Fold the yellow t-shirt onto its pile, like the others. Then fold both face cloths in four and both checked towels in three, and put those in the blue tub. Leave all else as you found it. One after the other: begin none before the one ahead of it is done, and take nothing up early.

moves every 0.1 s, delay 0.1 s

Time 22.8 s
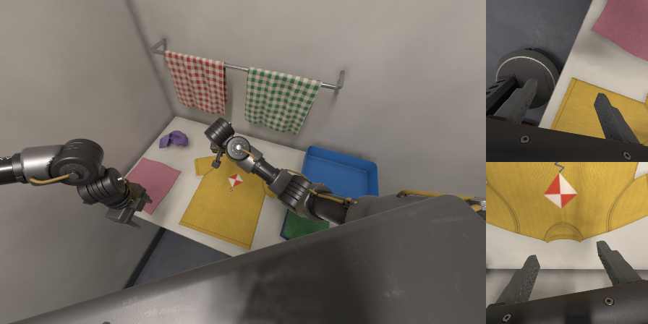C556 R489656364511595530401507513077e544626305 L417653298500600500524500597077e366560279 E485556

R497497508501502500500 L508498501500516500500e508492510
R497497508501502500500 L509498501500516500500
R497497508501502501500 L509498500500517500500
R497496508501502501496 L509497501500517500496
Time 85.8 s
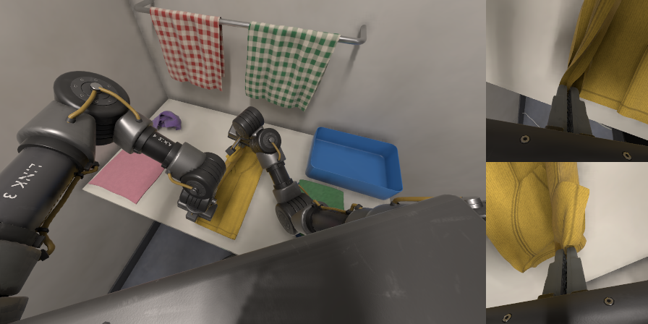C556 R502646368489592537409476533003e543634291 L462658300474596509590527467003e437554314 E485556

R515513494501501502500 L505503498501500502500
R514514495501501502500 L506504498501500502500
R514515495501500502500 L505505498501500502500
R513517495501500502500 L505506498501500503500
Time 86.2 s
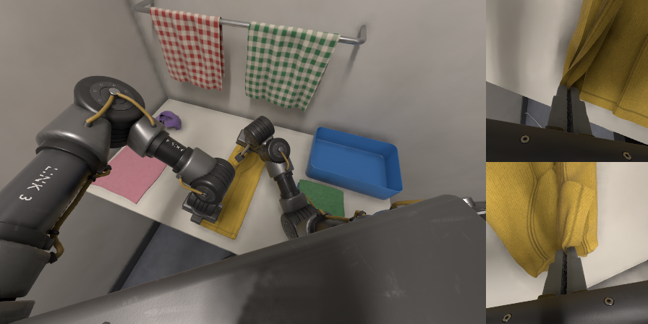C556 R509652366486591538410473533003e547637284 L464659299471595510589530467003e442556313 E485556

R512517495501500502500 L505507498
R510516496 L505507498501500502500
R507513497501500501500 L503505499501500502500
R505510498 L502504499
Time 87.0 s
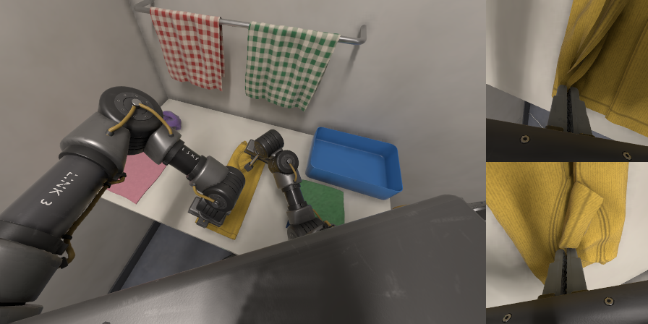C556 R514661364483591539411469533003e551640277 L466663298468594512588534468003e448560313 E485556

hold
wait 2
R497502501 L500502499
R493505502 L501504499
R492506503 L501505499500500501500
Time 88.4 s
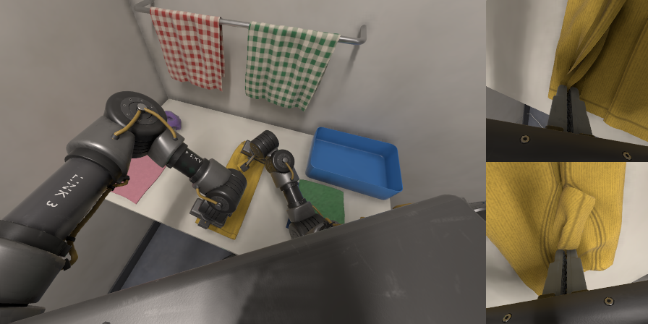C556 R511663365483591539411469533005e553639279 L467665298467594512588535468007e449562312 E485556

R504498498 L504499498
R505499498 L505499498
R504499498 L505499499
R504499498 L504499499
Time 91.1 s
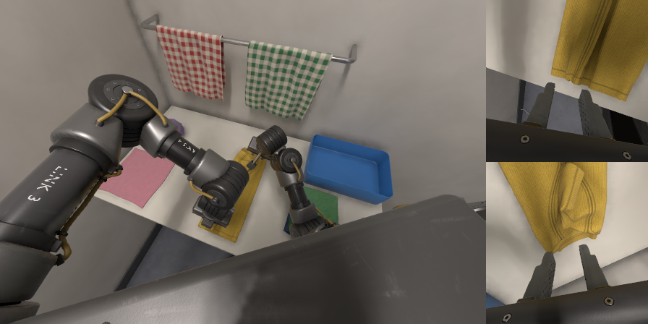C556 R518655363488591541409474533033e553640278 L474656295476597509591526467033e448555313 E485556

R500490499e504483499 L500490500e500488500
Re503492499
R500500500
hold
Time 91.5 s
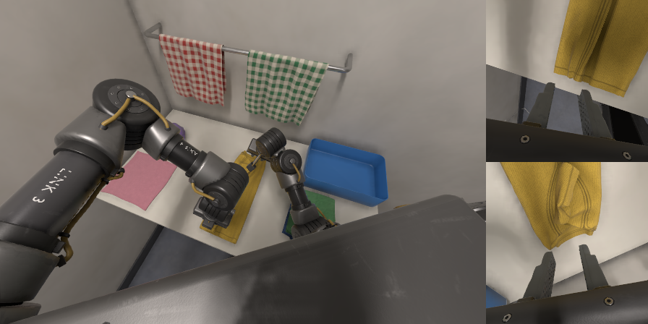C556 R518657363489591540409474533033e554640278 L474658295476597509591526467033e448557313 E485556

hold
L500499500
B500500495
B500500483
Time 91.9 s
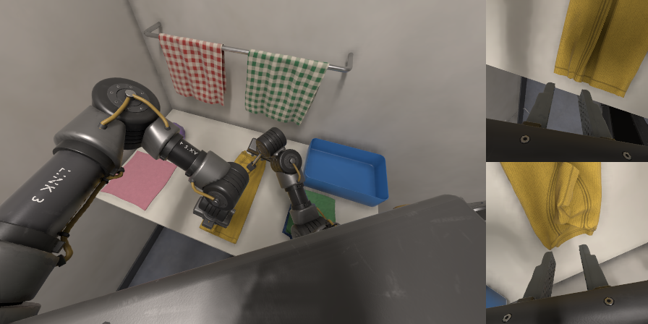C556 R518657363488591541409474533033e554640278 L474658295476597509591526467033e448556313 E485556

B500500466
R502500500500501500500 B500500451
R503500500 L502500500 B500500440
B500500435
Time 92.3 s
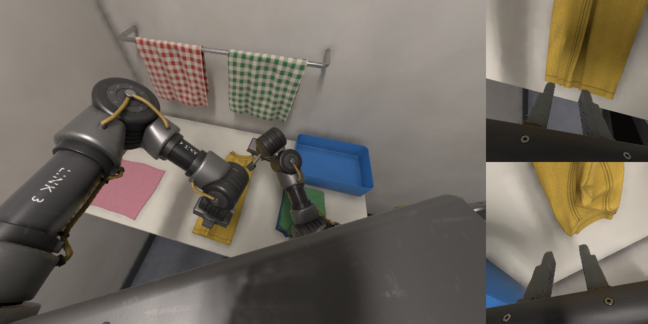C556 R518657362489591541409474534033e555640278 L474658295476597509591526467033e449556313 E485556

B500500438
B500500446
B499500459
B499500475
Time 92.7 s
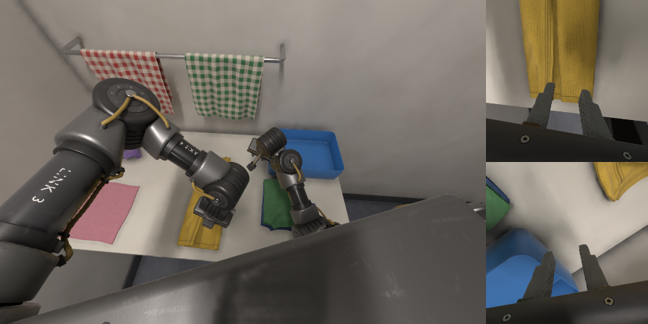C556 R518657362489591541409474533033e554640278 L474658295475597509591526467033e448556313 E485556

hold
R498500500
hold
hold
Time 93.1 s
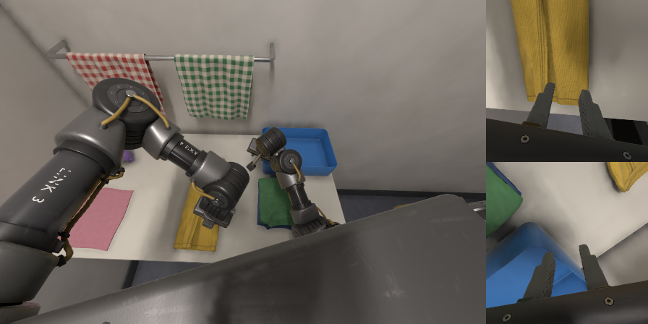C556 R518657363489591541409474534033e555640278 L474658295476597509591526467033e449556313 E485556

hold
L500499499
hold
hold
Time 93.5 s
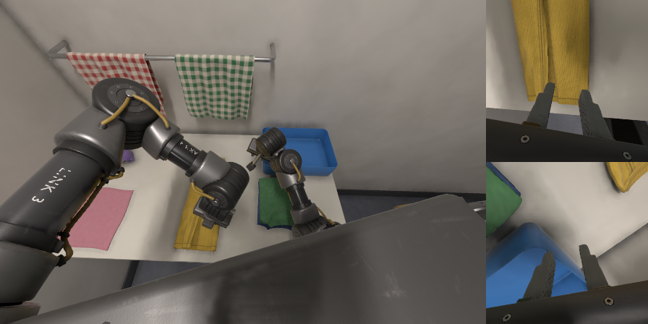C556 R518657363489591541409474534033e555640278 L474658295476597509591526467033e448556313 E485556

R499499500 L497500501500497499500
R499499499500499500500 L494499501500494499500
R497499499 L490499502500491498500
R496498499499499501500 L487499503501488498500
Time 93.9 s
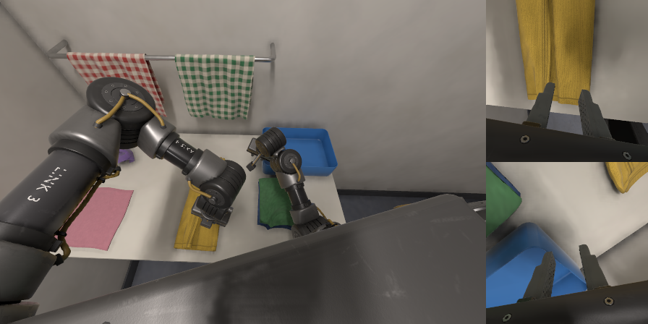C556 R517656362489591540409474533033e554640278 L471658296477597508593525474033e444556313 E485556

R496498499499498501500 L485499504501486498500
R496498499500498500503 L484499505500485497503
R496498498500498500500 L483499505500484496500
R496498499499498501500 L484500505501484497500
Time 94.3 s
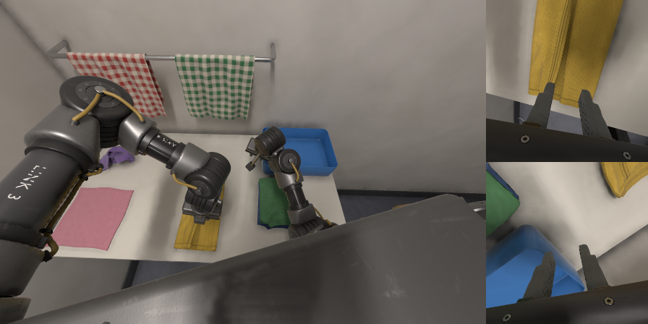C556 R515656362487591539408473530036e551640277 L464657298480598503598521496034e432555313 E485556

R496498499499498501500 L484500506501484497500
R496498498 L484499506501484497500
R496499498500498500500 L485499506500483497500
R496499499499498500500 L485499506500483497500
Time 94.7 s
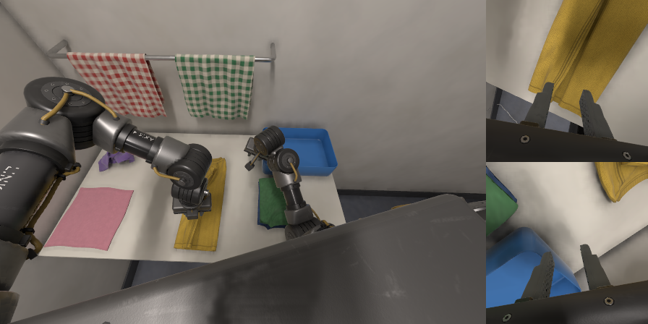C556 R514655361485591538408473528036e549640277 L458657300484599500596516521036e420555312 E485556

R496499499499498500500 L485499506501484497500
R496499499500498501500 L486500507501484497500
R495499498500498501500 L487500507501484497500
R495499498499498501503 L487500507501484497503e476496493
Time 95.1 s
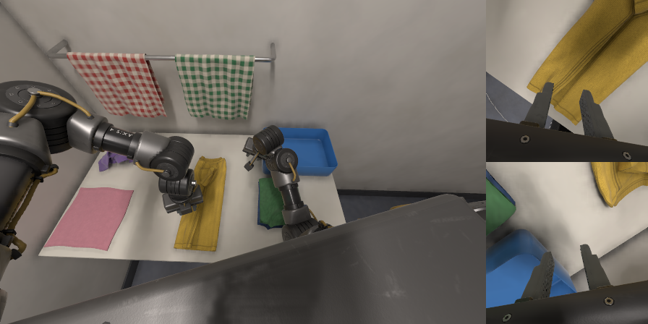C556 R512655361483591537407472525036e546639276 L452657303488599498589512544036e409555309 E485556

R496499499499498500500 L487499507500484497500
R496499499500498500500 L488499507500484497500
R496499499500498500500 L489500508501484497500
R495500499499498501500 L489500507501484497500
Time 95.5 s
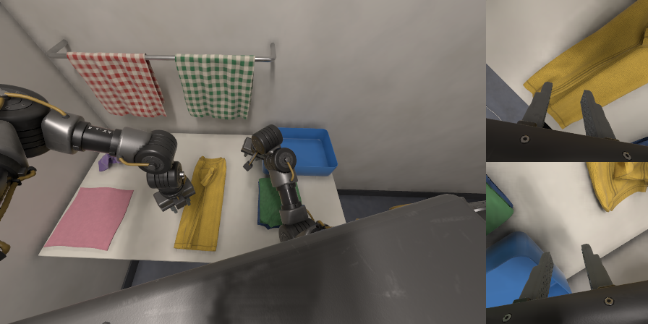C556 R510654360481592536407472523039e544639276 L446657306494600496576507565039e400554305 E485556

R495500499 L490500507501485497500
R495500499499498500500 L490500508501485497500
R496499499e499499500 L491500508500484497500
R496499499500498501500e501500499 L493500508500484496500
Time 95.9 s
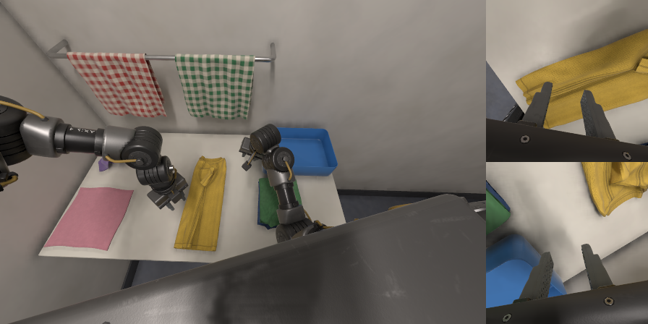C556 R508654360480592534406472521039e542638277 L442657310499600496559504581039e392555301 E485556

R496500498500498501500e500500499 L493500508501484497500
R495500498499498501500e499500500 L494499508501485497500
Re502500502 L497499505501491498500
hold
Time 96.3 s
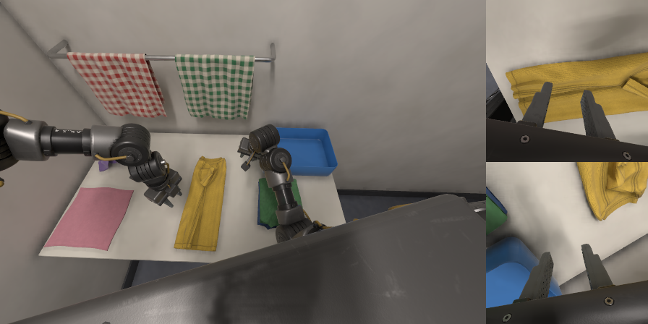C556 R506654360478592533406471519039e543638277 L440657313504600498542500591039e387556298 E485556

R501500500500500500503e508501502 L500500500500499500503
R499500500500499500500e507501503 L499500503500494499500
R497500499e502500502 L497500506500488498500
R495500499500498500500e498500500 L496500508500485497500
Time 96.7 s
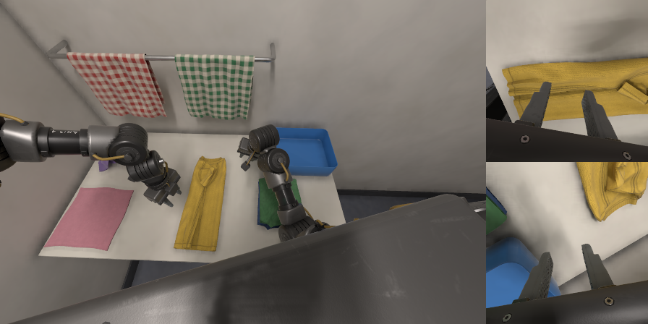C556 R505654359478592532406471518042e544639277 L439657314506600498533500594042e385557297 E485556

R494500499 L496500508501484497500
R494500499500498500500 L498500508500484497500
R496500499 L499500509499484496500
R496500499500499500500 L499500510499484496500
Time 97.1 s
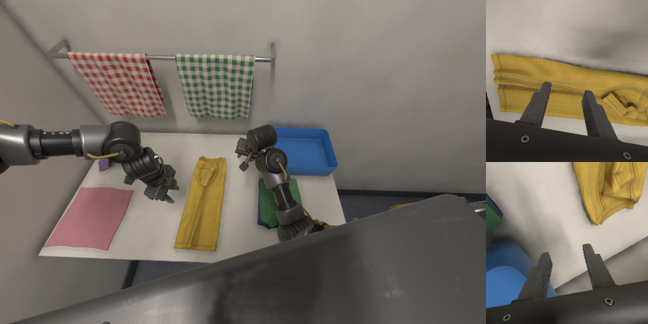C556 R503654359477592532406471515042e543638277 L438657318511599500509499600042e382558294 E485556

R495501500500499500500 L498500510500484496500
R494501500500499500500 L498501510500484496500
R494501499 L498501510499484496500
R495501499501499499500 L499501510499484497500e498502498
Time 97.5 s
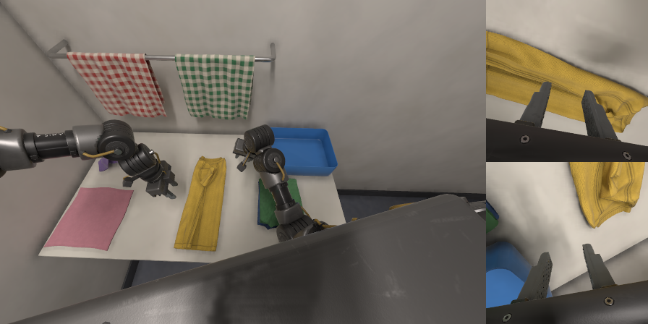C556 R501655359476592531405471514042e543638278 L437657322517599502485500599042e379561292 E485556

R496502499501498499500 L499501511500484497500
R496502499 L499501511500484496500
R495502499500499500500 L498502511499484496500
R494502499500499500500 L498502512499484496500
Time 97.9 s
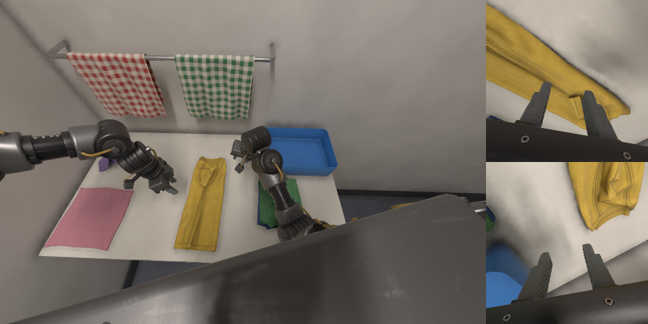C556 R499656358477592532405472512042e543638278 L436658327521598506461503592042e378563290 E485556

R494503499500499500500 L499502512499484497500
R494503499500499500500 L500502512499484497500
R495503500501498500500 L500503513500484496500
R495503500 L499502513500484496500
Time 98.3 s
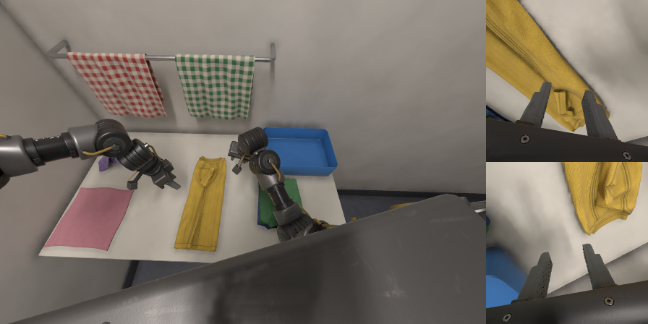C556 R496657358476592532405472510042e543638278 L436659333524596510440507580042e377566289 E485556

R494503499500499499500 L499502513499484497500
R494503499500499499500 L500503513499484496500
R495504499 L500503514500485496500e500504499
R495505499500499500500 L499503514500484497500
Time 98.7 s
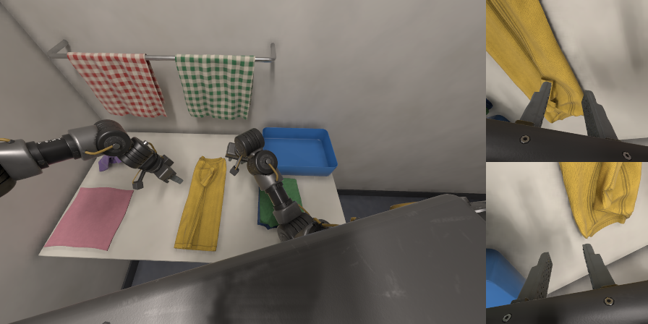C556 R494658358477592532404473508042e544638279 L436660339527595515424511563042e377569288 E485556

R494504499 L500503513499484497500
R494503500501498500500 L500503513499484496500
R495504500 L500503515500484496500
R495505499500499499500 L500503515500484497500
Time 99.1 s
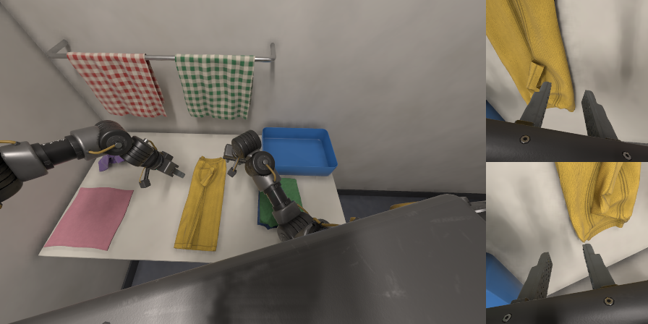C556 R491660358476592532404473506042e544638279 L435661345527594521411517543042e378572288 E485556

R494505499500499499500 L500503514499485497500
R494505500 L500503515499484496500
R494505499500499500500 L501504515500484496500
R495504499 L501504514500485497500
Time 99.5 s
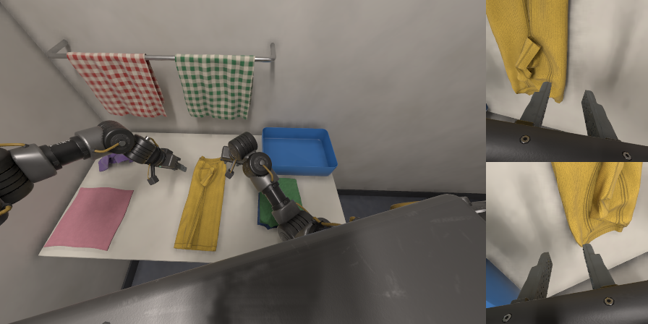C556 R489663357477592532404474505042e544638280 L435663351527593526405522520042e380575289 E485556

R495503499501499500500 L500502513500487497500
R496503500 L500502510500490498500
R497503500500499500500 L501501507500492498500
L501500504
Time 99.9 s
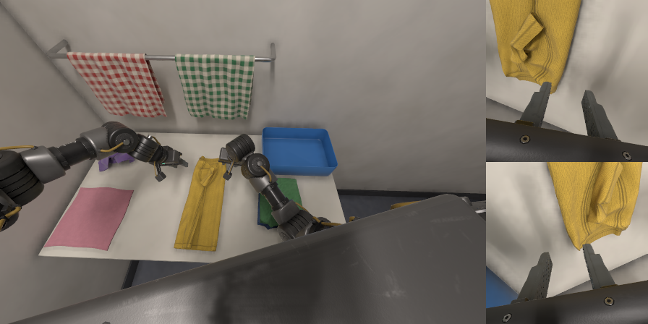C556 R487664357477592532403474503042e544638280 L436664356526592530403526504042e382578289 E485556

L499501501500498500500
Le501495503
L500500500
hold
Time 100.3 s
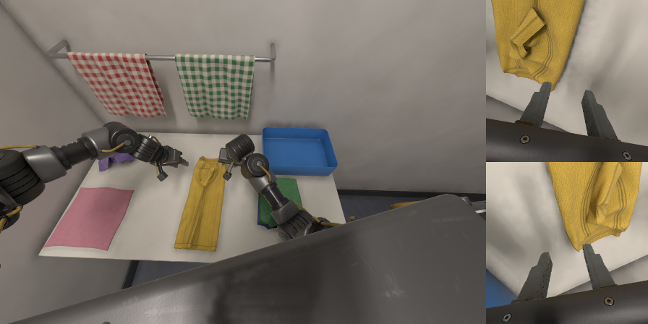C556 R487664357476592532403474503042e544638280 L435664356525592530403526503042e383577290 E485556

R500500500500500500497 L500500499500501500497
R498500501 L500500494499501500500
R496500501499500501500 L500500487
R496499501 L500500489499500500500
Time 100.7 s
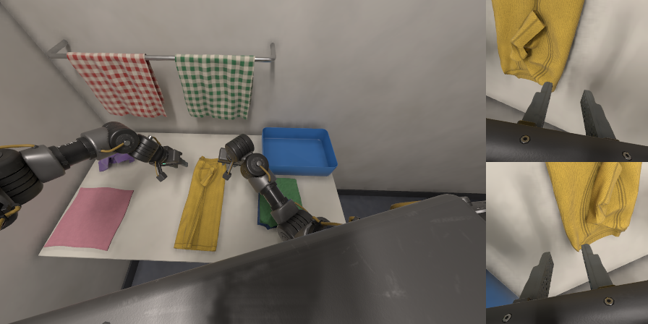C556 R486664357476592531404474503039e543637280 L435664354525592529403526503039e381577289 E485556

hold
hold
Re496498503
hold
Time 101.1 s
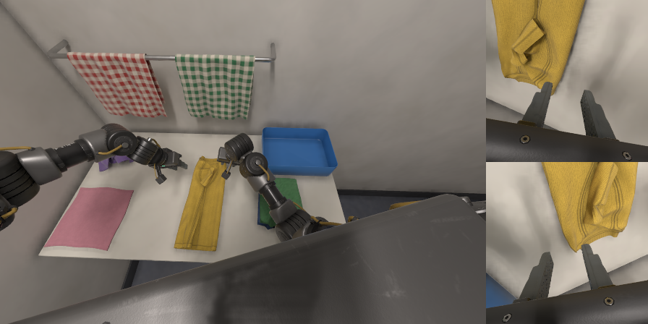C556 R485664358476592531404473503039e542637281 L435664353525592529403526503039e381577289 E485556

Re495497506
Re494496507
Re494496508
Re495495508
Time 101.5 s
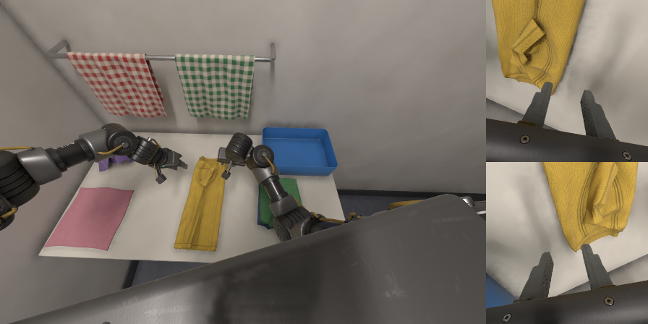C556 R485664358476592531404473503039e540635284 L435664353525592529403526503039e381577289 E485556

Re495495509
R497500501499499501496 L500500492499500500497
R492500502498499502500 L499501479497501500500
R488500502498499503490 L498501468496501500500
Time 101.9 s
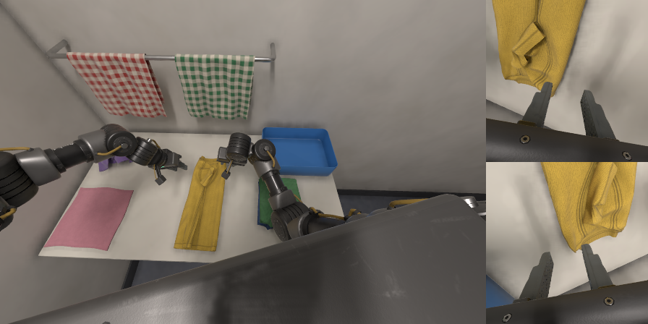C556 R484664358474592530404472503038e538634287 L435664348525593527403525503036e379577287 E485556

R485501503498499503500 L499502464496501500495
R484501504497499504494 L500504464496501500490
R484501504497499504500 L500505465495502500500
R485502503498499504494 L500506469495502500495
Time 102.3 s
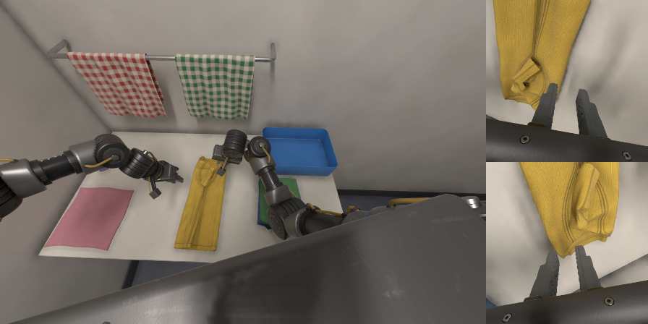C556 R477665360469591526406467503023e536632290 L435666333526594521403526503026e374578281 E485556

R484501503498499504500 L500506471495501500500
R484502502497499504495 L501507473495501500495e496501495
R483502502497499504500 L501507476495502500500
R483502502498499504496 L502507480495502500495
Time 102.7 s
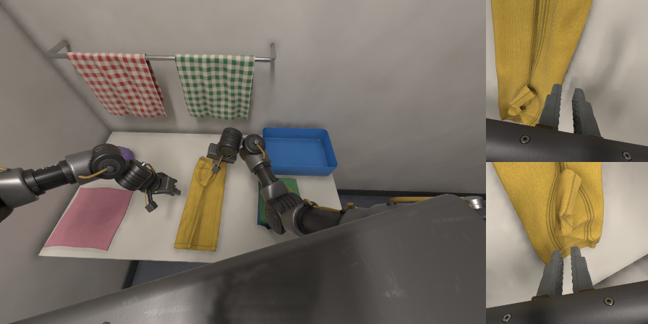C556 R470666361463590521408462503012e533629293 L435669322526596514403526503016e371579278 E485556

R484503502498499504500 L502509483495501500500
R484505501498499503500 L503510486496501500500
R483508501 L505512488
R482514500500500501494 L509516489499500500496
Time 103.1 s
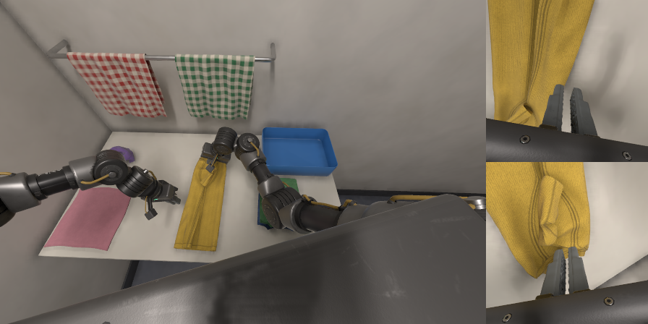C556 R462668361459589518409458503006e532627296 L437673315526596508403526503011e372582277 E485556

R482519500 L513520490
R483523501 L516523492500500500495
R485525501500500500500 L516523494
R488522501 L515520496
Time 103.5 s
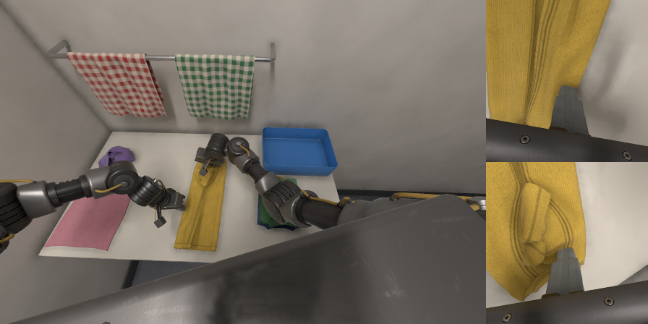C556 R455678362459589518409458503000e532625300 L443683311526596508404526503000e376590278 E485556

R491516500 L511515498
R494510500 L507509499e506504503
R497504499 L503504499
hold
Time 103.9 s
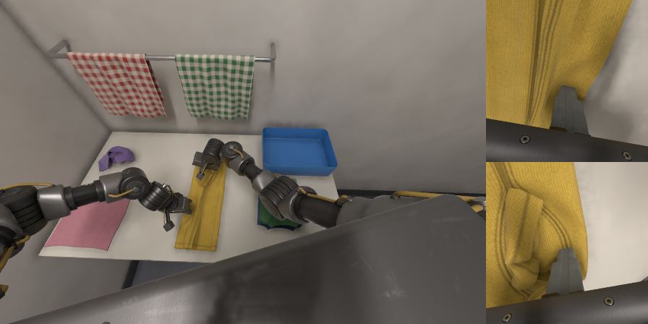C556 R452683362459589519409458503000e531623302 L446687311526596508404526503000e379593279 E485556

hold
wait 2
R503501500
R506503499
R509504498e509504500
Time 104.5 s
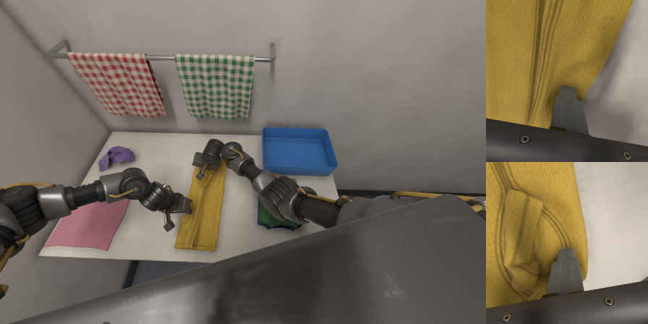C556 R453683361459589519409458503000e532624301 L446687311526596508404526503000e380593279 E485556

R511504497
R514503496 L500500500
R515502496
R516501495
